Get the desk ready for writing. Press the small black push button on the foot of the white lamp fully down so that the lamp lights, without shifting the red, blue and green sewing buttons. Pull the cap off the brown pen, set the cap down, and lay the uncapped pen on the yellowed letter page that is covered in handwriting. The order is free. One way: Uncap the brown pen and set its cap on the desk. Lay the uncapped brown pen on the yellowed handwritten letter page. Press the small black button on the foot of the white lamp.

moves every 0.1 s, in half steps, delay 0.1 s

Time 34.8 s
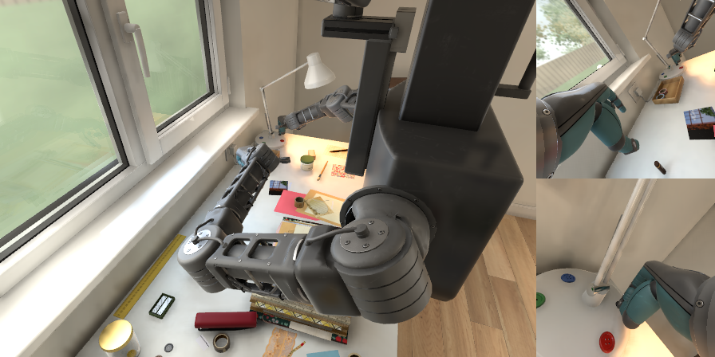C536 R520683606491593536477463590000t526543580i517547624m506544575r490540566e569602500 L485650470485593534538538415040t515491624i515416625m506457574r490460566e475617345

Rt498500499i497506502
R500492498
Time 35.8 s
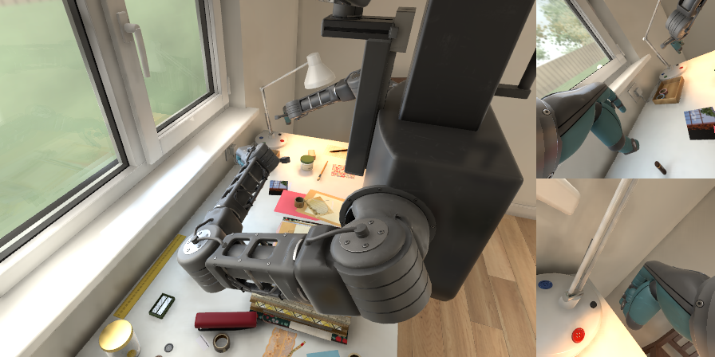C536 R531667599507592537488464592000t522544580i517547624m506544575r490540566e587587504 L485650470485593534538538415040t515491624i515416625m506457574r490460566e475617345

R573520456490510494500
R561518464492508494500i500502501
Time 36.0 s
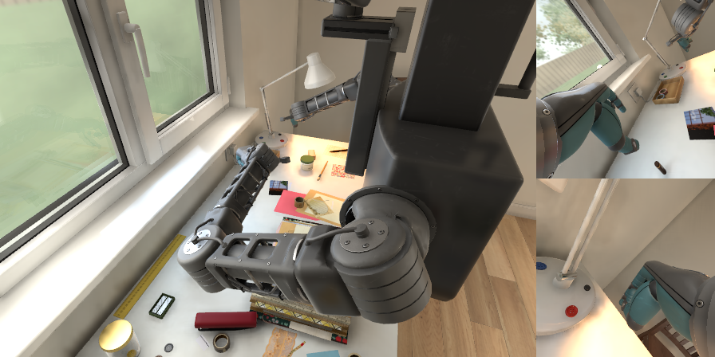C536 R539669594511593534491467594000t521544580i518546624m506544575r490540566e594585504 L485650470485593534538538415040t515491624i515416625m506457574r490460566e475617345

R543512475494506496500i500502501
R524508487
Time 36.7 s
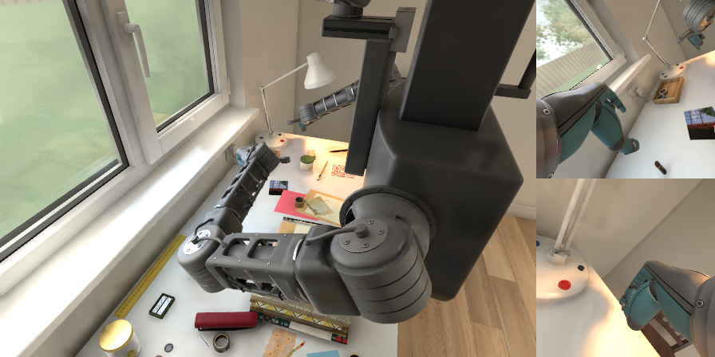C536 R548672589515594530494470595000t521544580i518548625m506544575r490540566e602584503 L485650470485593534538538415040t515491624i515416625m506457574r490460566e475617345

Rt497482538i500538504m499514535r499501525
Rt495454540i503548500m498537547r498527550
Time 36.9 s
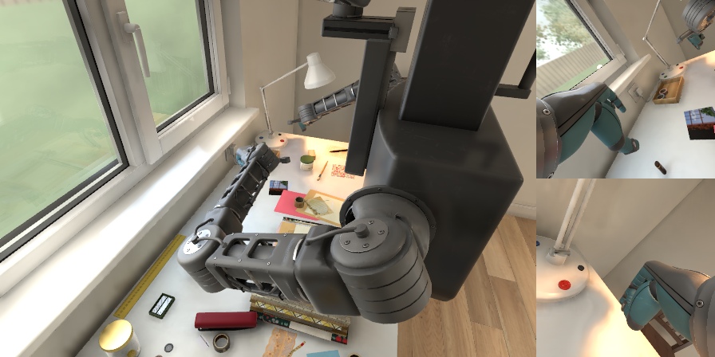C536 R548672589515594530494470595000t521544585i517553626m506544577r490540567e602584503 L485650470485593534538538415040t515491624i515416625m506457574r490460566e475617345

Rt496449525i504537497m499557536r498555549
Rt497462505i504522495m499542515r499563527
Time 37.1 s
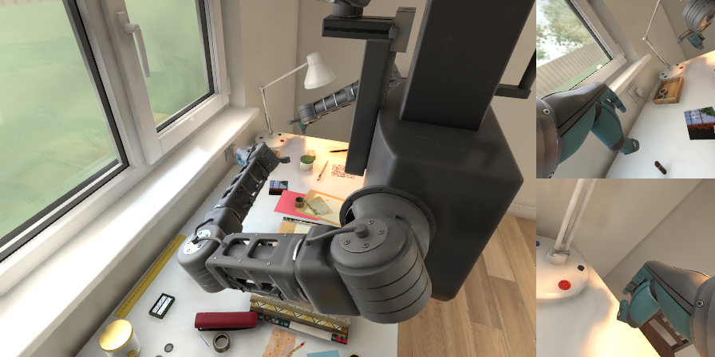C536 R548672589515594530494470595029t518527618i517583629m505557610r489542595e602584503 L485650470485593534538538415040t515491624i515416625m506457574r490460566e475617345

Rt499483497i502510497m500526501r500537505
Rm500511499r500518498
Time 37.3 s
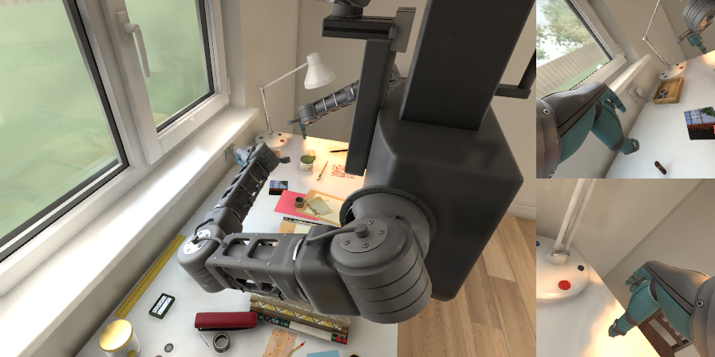C536 R548672589515594530494470595089t516494625i520601626m504595626r488589624e602584503 L485650470485593534538538415040t515491624i515416625m506457574r490460566e475617345

hold
Rt500499500m500503500
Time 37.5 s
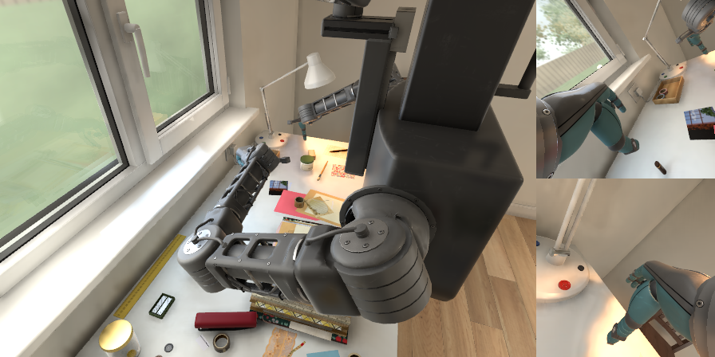C536 R548672589515594530494470595096t515489623i521606624m504603625r488602622e602584503 L485650470485593534538538415040t515491624i515416625m506457574r490460566e475617345

hold
hold
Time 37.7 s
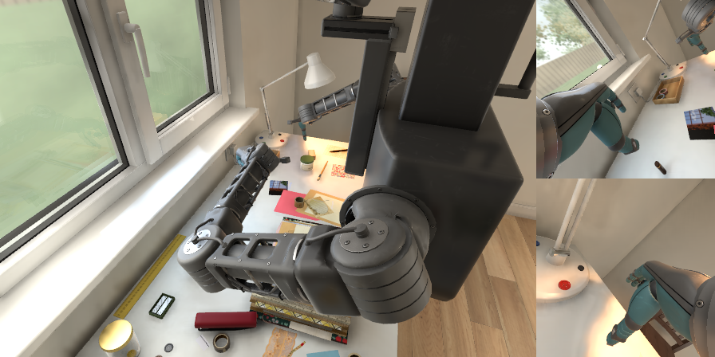C536 R548672589515594530494470595096t515488623i521606624m504606625r488606622e602584503 L485650470485593534538538415040t515491624i515416625m506457574r490460566e475617345

hold
hold
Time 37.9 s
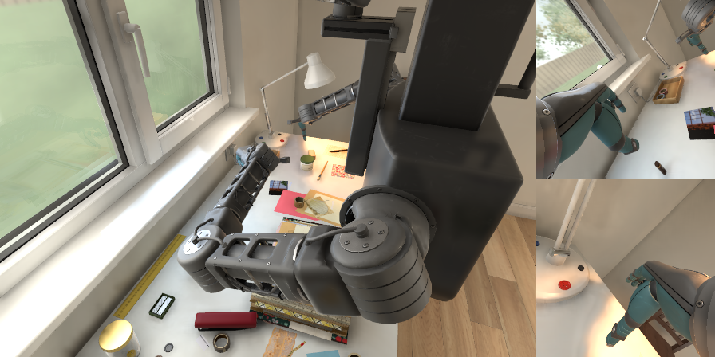C536 R548672589515594530494470595096t515488623i521606624m504606625r488606622e602584503 L485650470485593534538538415040t515491624i515416625m506457574r490460566e475617345

hold
hold
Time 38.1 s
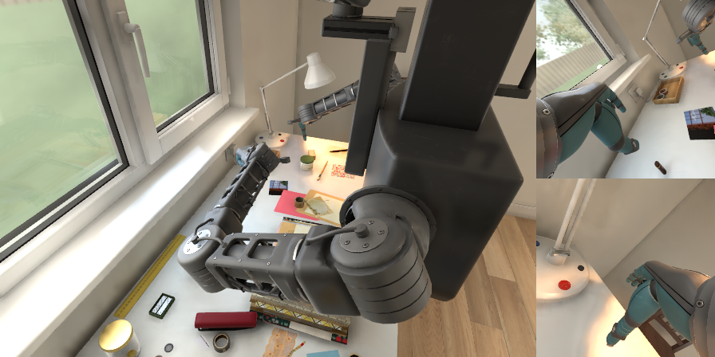C536 R548672589515594530494470595096t515488623i521606624m504606625r488606622e602584503 L485650470485593534538538415040t515491624i515416625m506457574r490460566e475617345

hold
hold
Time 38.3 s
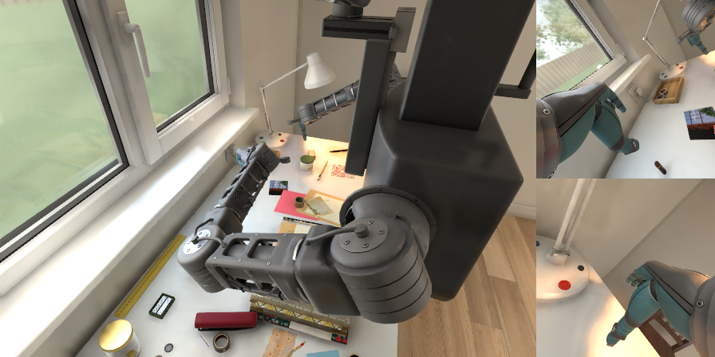C536 R548672589515594530494470595096t515488623i521606624m504606625r488606622e602584503 L485650470485593534538538415040t515491624i515416625m506457574r490460566e475617345

hold
hold
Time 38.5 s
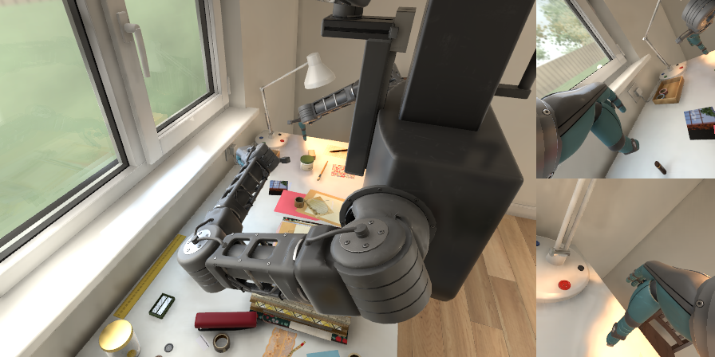C536 R548672589515594530494470595096t515488623i521606624m504606625r488606622e602584503 L485650470485593534538538415040t515491624i515416625m506457574r490460566e475617345

done
